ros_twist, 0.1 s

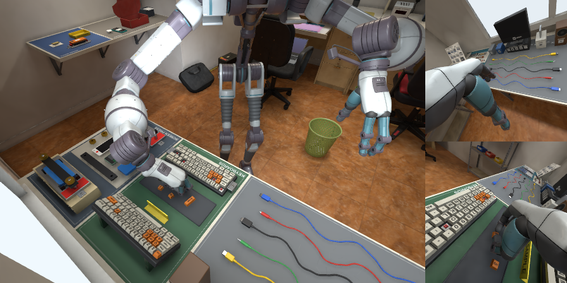R 695 -372 16, -10 5 -99, 48 88 0, 0, tips 24 42 133, 27 72 136, 9 54 82. L 731 162 290, 0 0 -100, -100 0 0, 119, tips 21 14 152, 30 -130 154, 6 -130 154. Base. Camera 1177 -274 722, -71 5 -70, 8 100 -1

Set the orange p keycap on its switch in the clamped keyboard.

right_twist: {linear: {x: -0.148, y: 0.027, z: 0.104}, angular: {x: 0.00, y: 0.00, z: -0.43}}
right_gripper: {position: 0.000}
right_thumb: {thumb_x: 0.000, thumb_y: 0.000, thumb_z: 0.000}
right_index: {index_x: 0.000, index_y: 0.000, index_z: 0.000}
right_middle: {middle_x: 0.000, middle_y: 0.010, middle_z: -0.004}
left_twist: {linear: {x: 0.000, y: 0.000, z: 0.000}, angular: {x: 0.00, y: 0.00, z: 0.00}}
left_gripper: {position: 0.119}
left_thumb: {thumb_x: 0.000, thumb_y: 0.000, thumb_z: 0.000}
left_index: {index_x: 0.000, index_y: 0.000, index_z: 0.000}
left_middle: {middle_x: 0.000, middle_y: 0.000, middle_z: 0.000}
cmd_vel: {linear: {x: 0.000, y: 0.000}, angular: {z: 0.00}}
